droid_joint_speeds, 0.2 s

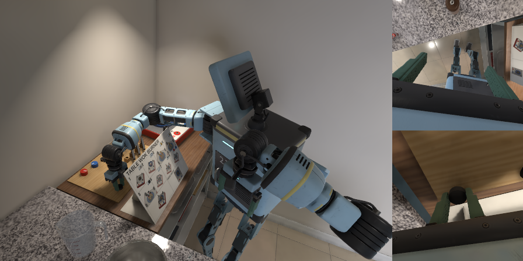R joints 93 60 -98 87 -87 75 90, 476 -399 937, -3 10 -99, -90 -43 -1, 31. L joints 134 41 -84 112 125 -105 78, 327 166 1287, 0 0 -100, 0 -100 0, 110. Torso joints 506. Base. Camera 761 402 1825, -59 -60 -54, -76 65 10

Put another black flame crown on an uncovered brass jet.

[0.05, 0.77, 0.05, 0.63, -0.06, 0.13, -0.54, 0.81, -0.01, 0.00, 0.00, -0.01, -0.01, 0.00, -0.01, 0.00, 0.000, 0.000, 0.000, 0.00]
